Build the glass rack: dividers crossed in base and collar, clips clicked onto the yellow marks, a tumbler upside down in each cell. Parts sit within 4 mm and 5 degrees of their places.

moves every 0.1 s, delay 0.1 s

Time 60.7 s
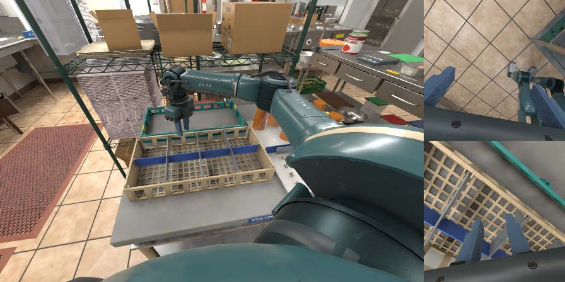C542 R473603376501600500547500588032e541547346 L362568226499600501577500564110e387535157 E460542

R509502523500483500500
R509503523500484500500
R509504525501484500500
R510505528501483500500
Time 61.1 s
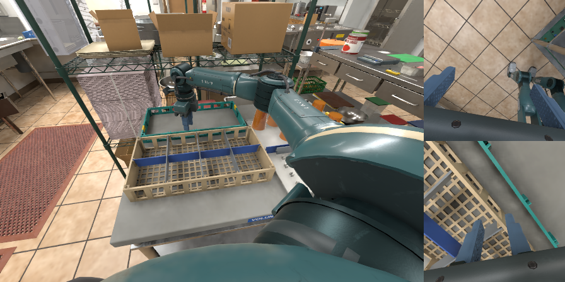C542 R477605387501600499524500597032e539547346 L362568226499600501577500564110e387535157 E460542

R510506527500482500500
R509507523500482500500
R507508517500483500500
R504507511501486500500
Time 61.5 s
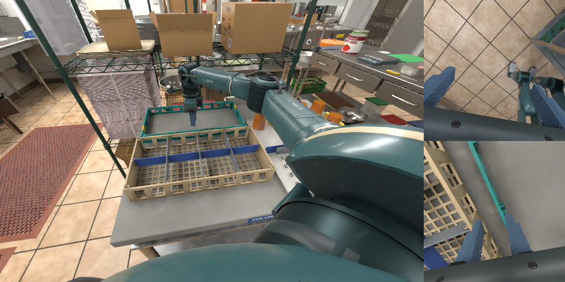C542 R481607398501600500497500600032e535548346 L362568226499600501577500564110e387535157 E460542

R502507506501489500500
R502508504500494500500
R501506502500497500500
hold
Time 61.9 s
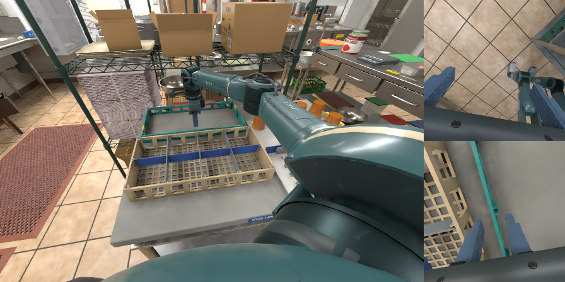C542 R482611400501600500484500599032e532549345 L362568226499600501577500564110e387535157 E460542

R500501500
hold
R500500500
R499503500
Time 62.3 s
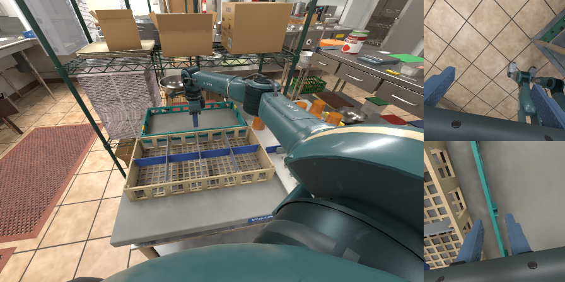C542 R482611400501600500483500599032e532549345 L362568226499600501577500564110e387535157 E460542

R499509500500500501500
R499516499
R499520499
R499521500
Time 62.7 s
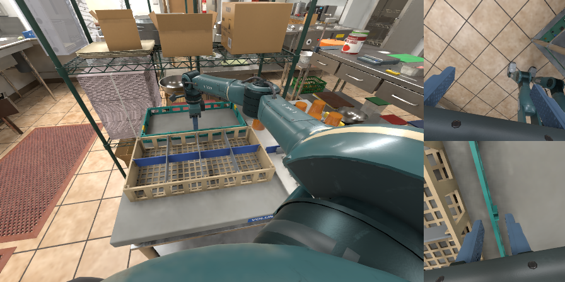C542 R481616400500600500483500599032e532551345 L362568226499600501577500564110e387535157 E460542

R499521500
R500519500
R500516500
R500511500
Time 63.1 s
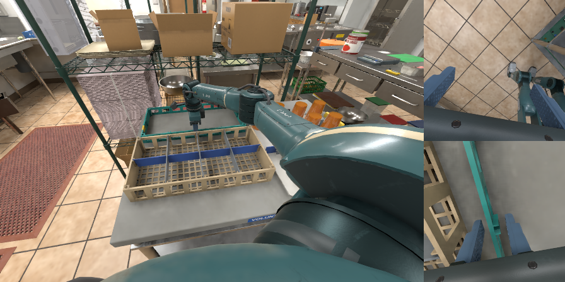C542 R481625400500600500483500599032e529555344 L362568226499600501577500564110e387535157 E460542

R500505500
hold
hold
R500500500500500500468
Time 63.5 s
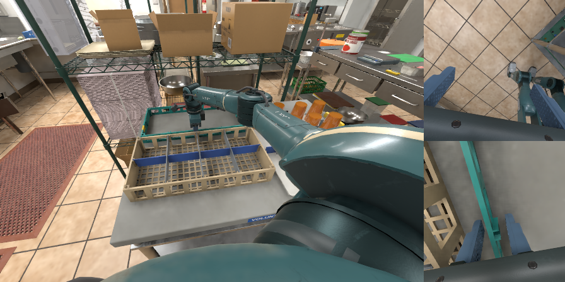C542 R481627400500600500483500599032e529557344 L362568226499600501577500564110e387535157 E460542

hold
hold
hold
hold
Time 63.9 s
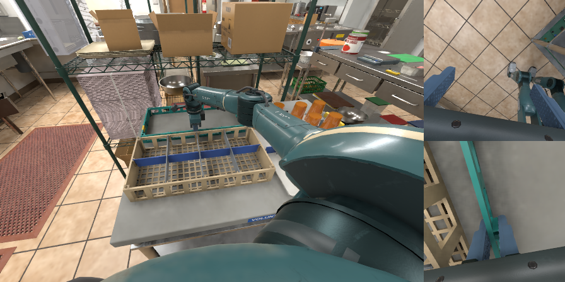C542 R481627400500600500483500599013e529557343 L362568226499600501577500564110e387535157 E460542

hold
hold
hold
R500493500
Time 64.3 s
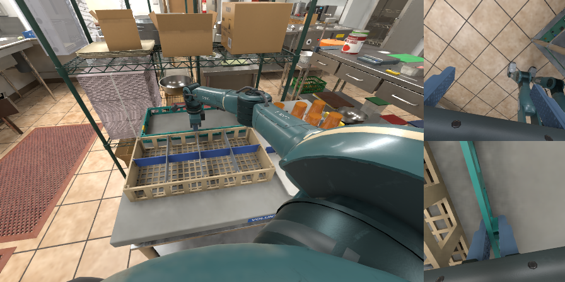C542 R481627400500600500483500599013e528557343 L362568226499600501577500564110e387535157 E460542

R500485500
R500473500
R500463498
R501456493
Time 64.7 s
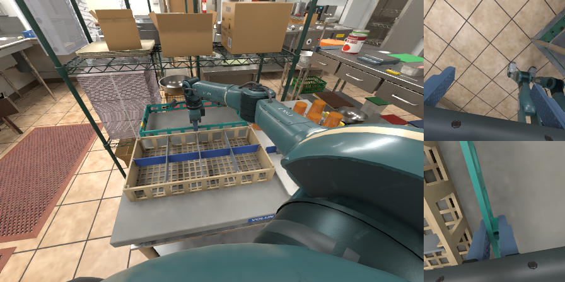C542 R482619399500600499483501599013e530554344 L362568226499600501577500564110e387535156 E460542

R502454486
R504456476
R505463466
R507473459e535489499
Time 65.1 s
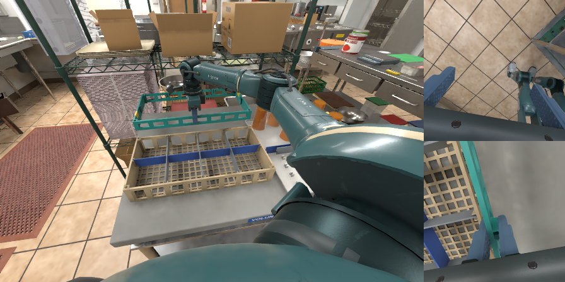C542 R483601391500600500483500599013e541546346 L362568226500600501577500564110e387535157 E460542

R508482454e532491498
R508489451
R508493449
R508494449
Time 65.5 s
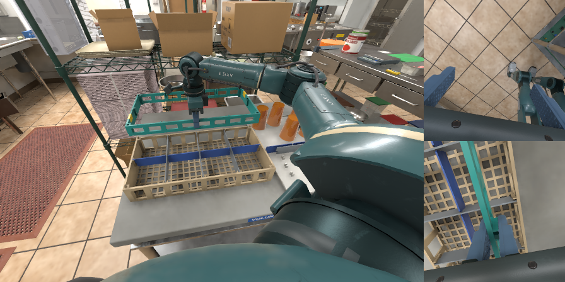C542 R487593371500600500484500599013e555542345 L362567226500600501577500564110e387535157 E460542

R508495449
R508495449
R509496449
R508500450
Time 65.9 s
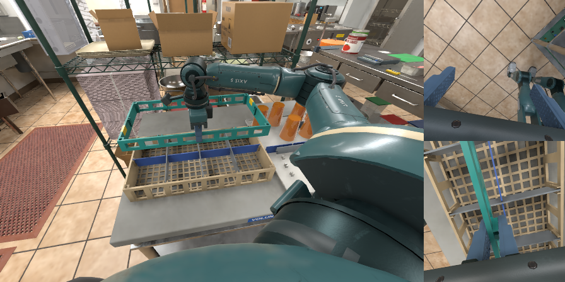C542 R490591349500600500484500599013e564542343 L362567226499600501577500564110e387535157 E460542

R507504452
R506510460
R504514471500500500500e501503499
R502516483e499502500
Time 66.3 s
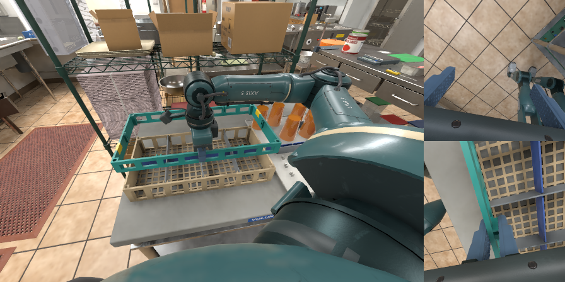C542 R494594330500600499483501599013e568543342 L362568226499600501577500564110e387535157 E460542

R501515492
R500508498
hold
hold
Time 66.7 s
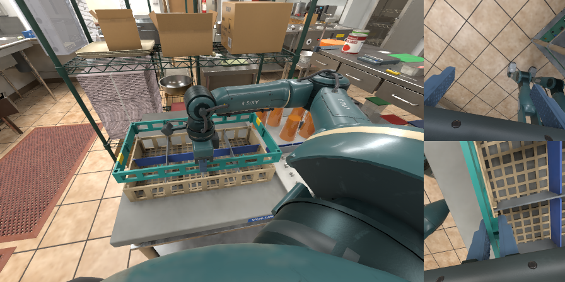C542 R494599327500600498484502599013e568544342 L362567226499600501577500564110e387535157 E460542

hold
R500504500502499500500
R501509500503499500500
R501511499
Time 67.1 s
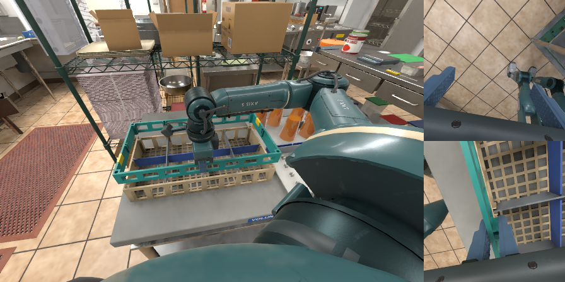C542 R494601327501600499483501598013e568545342 L362568226499600501577500564110e387535157 E460542

R501510500
R500509500502500501500
R500508500
R500507500
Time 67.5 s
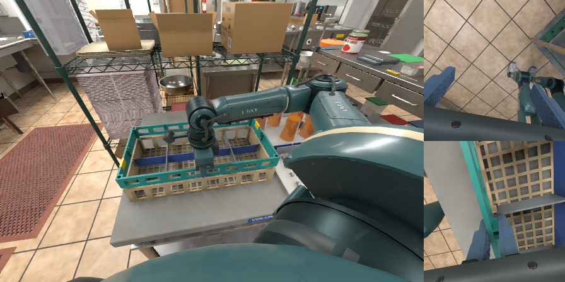C542 R495606327500600500483500599013e568547341 L362568226499600501577500564110e387535157 E460542

R500507501
hold
hold
R500502500500500500513
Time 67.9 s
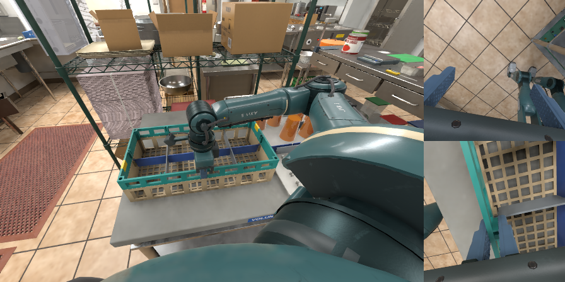C542 R494608327500600500483500599013e568548342 L362568226499600501577500564110e387535157 E460542

hold
hold
hold
hold
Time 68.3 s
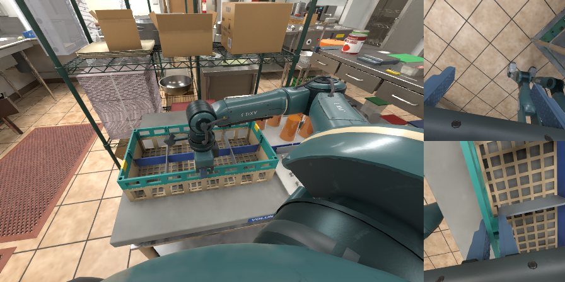C542 R494608327500600500483500599015e568548341 L362568226499600501577500564110e387535157 E460542

hold
R501499500
R501493500
R500484500
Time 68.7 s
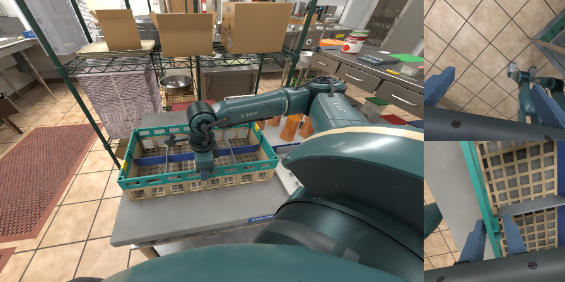C542 R495608327500600500483500599026e568548341 L362568226499600501577500564110e387535157 E460542

R500472499
R501462500
R505454502
R510451505500500499494
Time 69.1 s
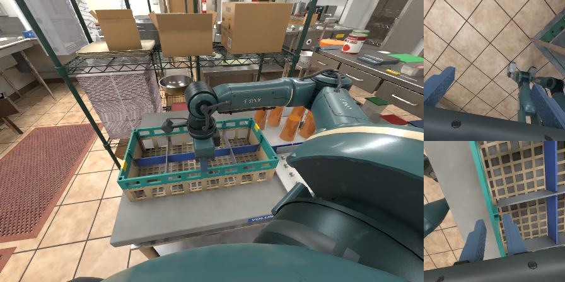C542 R495594327500600500483500599026e568544342 L362568226499600501577500564110e387535157 E460542

R518456511
R525466516
R534479521
R541489525500499500500
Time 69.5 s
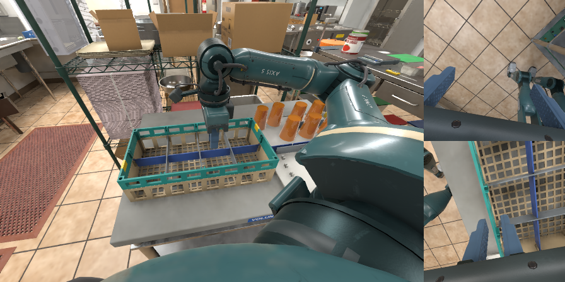C542 R504577332500600501483499599020e575538339 L362568226499600501577500564110e387535157 E460542

R546497528
R547502527
R548504526
R548505525
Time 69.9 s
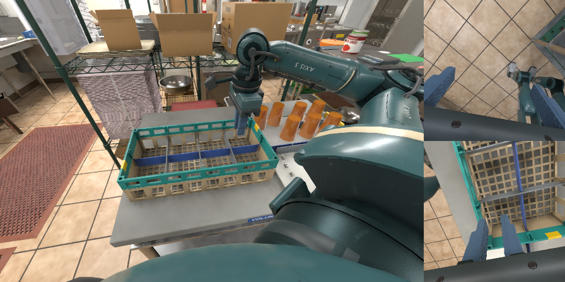C542 R523576344500600500482500598020e592539328 L362568226500600501577500564110e387535157 E460542

R550505524
R551505522e525501470
R550505520e520503473
R550505520501499499500e517504476
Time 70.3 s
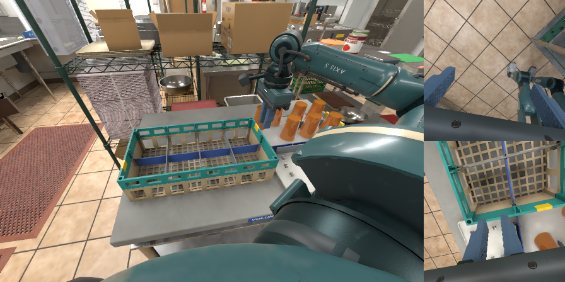C542 R545578354500600500482500598020e605539314 L362567226500600501577500564110e387535157 E460542

R550505519
R551505519
R551504518
R552504518
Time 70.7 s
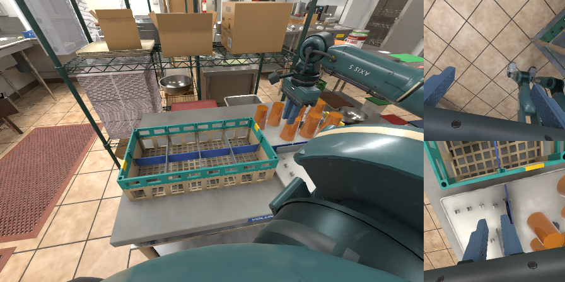C542 R567580363500600501481499598020e611539304 L362567226499600501577500564110e387535157 E460542

R551505517e505502492
R551505517e502503495
R550505518e501501499
R551505518e499500503
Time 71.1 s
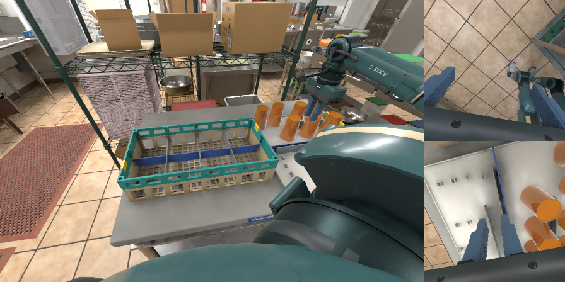C542 R590582370500600501481499598020e613540300 L362567226499600501577500564110e387535157 E460542

R551505518500499500500
R550507518
R548512517
R546519517
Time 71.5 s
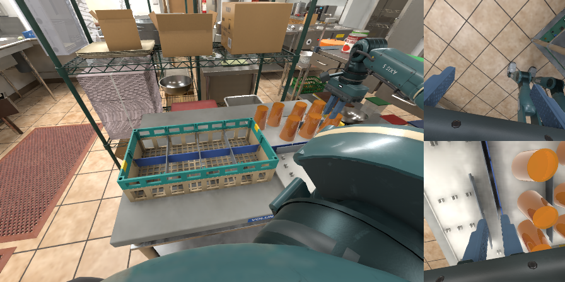C542 R613585378499600500481499598020e611540303 L362568226499600501577500564110e387535157 E460542

R538530515
R530539513
R519541509501499499500
R510539505
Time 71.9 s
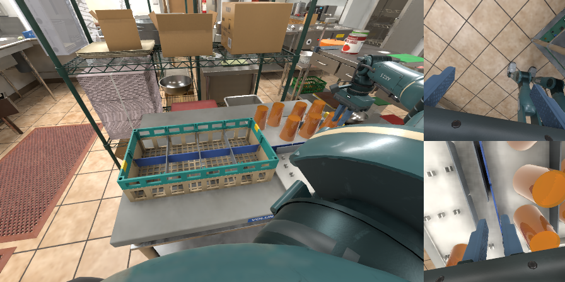C542 R628599384499600500481500598020e607540311 L362568226499600501577500564110e387535157 E460542

R504530503
R501520502
R499510501
R500503500
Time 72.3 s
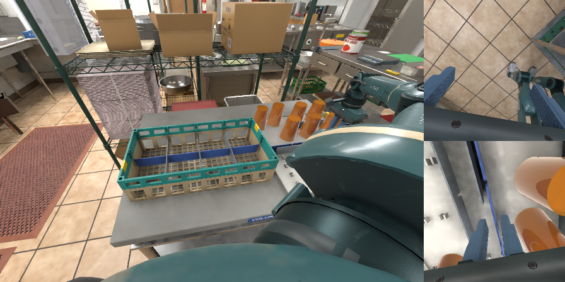C542 R630611385500600501480499598020e604541316 L362568226499600501577500564110e387535157 E460542

hold
hold
R500505500
R501510499499501500500
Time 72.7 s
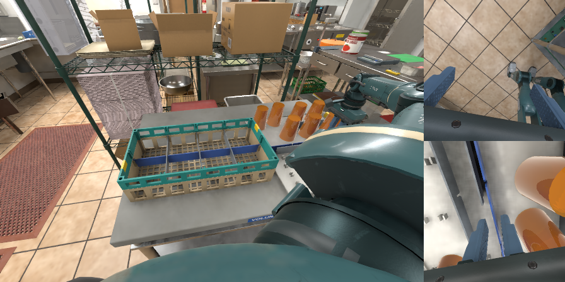C542 R630611385500600501480499598020e603541316 L362568226499600501577500564110e387535157 E460542

R502514499
R501517499
R501518500500500499500
R500517500
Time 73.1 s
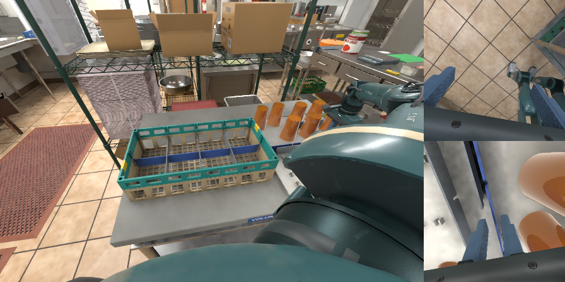C542 R631618384500600500481500598020e602542318 L362568226499600501577500564110e387535157 E460542

R499515500
R500511500
R500506501
R500502500
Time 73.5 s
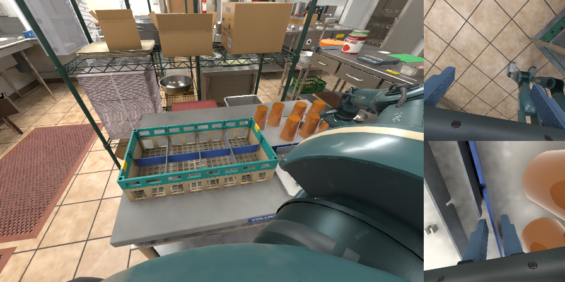C542 R631624384501600500481500598020e599543321 L362568226499600501577500564110e387535157 E460542

hold
R500500500500500500480
hold
hold
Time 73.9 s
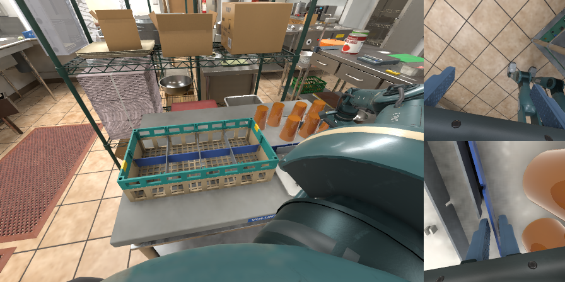C542 R631624384501600500481500598010e599543321 L362568226499600501577500564110e387535157 E460542

hold
hold
hold
R500492500
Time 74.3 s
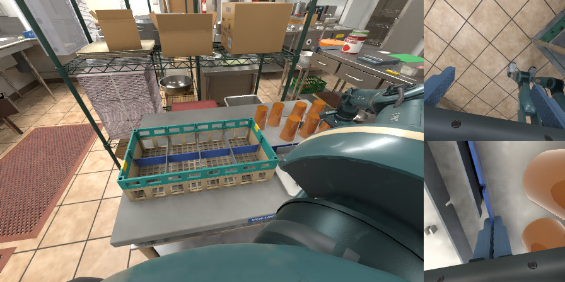C542 R631624384501600500481500598002e599544321 L362568226499600501577500564110e387535157 E460542

R500483500
R500472499
R499462499500500501500
R499453499e509497487
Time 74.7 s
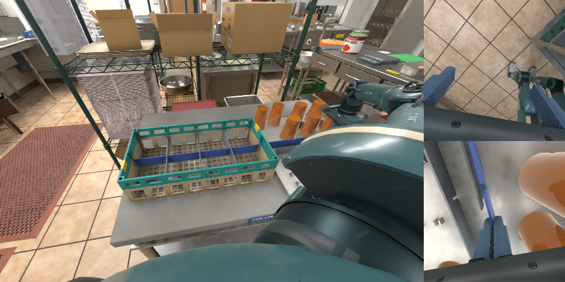C542 R630615384501600500481500598002e602542318 L362568226499600501577500564110e387535157 E460542

R498448499e508499489
R492447498e508498491
R485450496e506498491
R474460495
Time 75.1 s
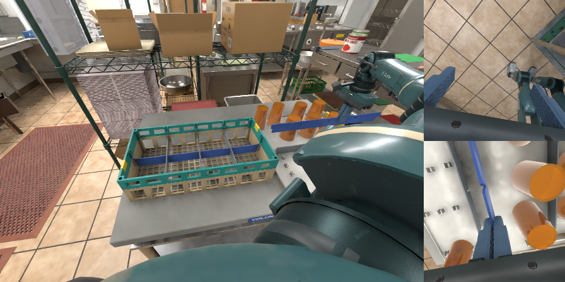C542 R628592384500600501481499598002e606540312 L362567226499600501577500564110e387535157 E460542

R465470493499501500500
R455481491
R449491490
R446498489
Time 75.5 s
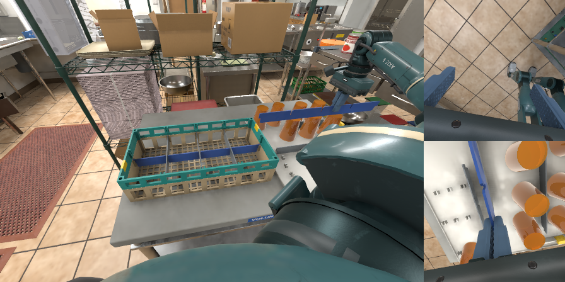C542 R612581381501600500482500598002e609540307 L362568226499600501577500564110e387535157 E460542

R445502490e503503496
R445504490e501503501
R444505489e499501504
R445504489e497500507
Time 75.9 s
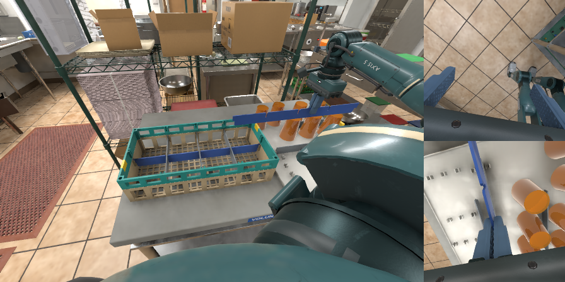C542 R588581376501600500482500598002e610540305 L362567226499600501577500564110e387535157 E460542

R445504489e495500511
R445504490e492499515
R446504490e489498518
R445503490e486499520
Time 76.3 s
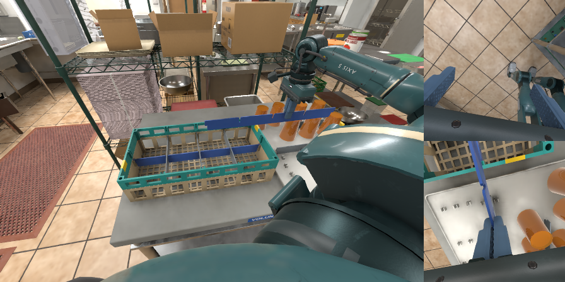C542 R565583371501600500482500598002e608540310 L362567226499600501577500564110e387535157 E460542

R446503490500501500500
R446503489
R446503489
R446503489
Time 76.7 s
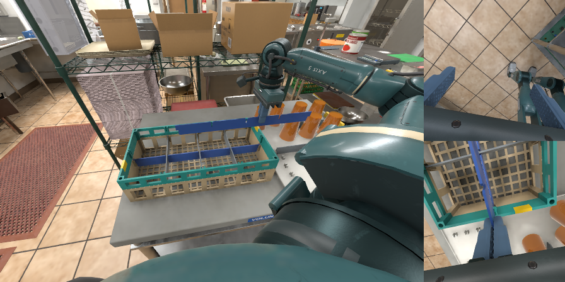C542 R541584366502600500483500599002e600540320 L362567226499600501577500564110e387535157 E460542

R446503490
R446504489e468498526
R447506490e465496525 Le501498499
R453508491
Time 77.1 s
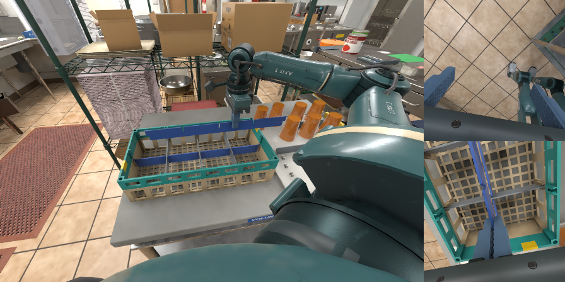C542 R518587361502600500483501599002e587540331 L362568226499600501577500564110e387535157 E460542

R461509492
R475511495
R487511498
R495507499
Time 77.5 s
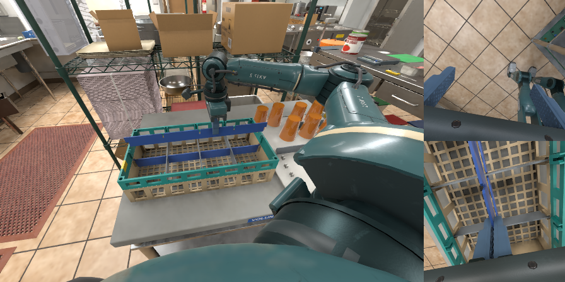C542 R503591359502600500483500599002e575540339 L362568226499600501577500564110e387535157 E460542

R499502500
hold
hold
hold
